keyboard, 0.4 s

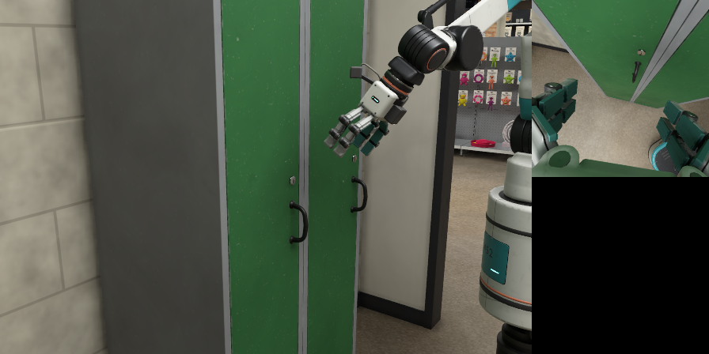R 169 217 1081, -53 82 22, 57 15 81, 120. Camera 1321, 0 25 97, 100 1 0

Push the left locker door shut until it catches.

esc
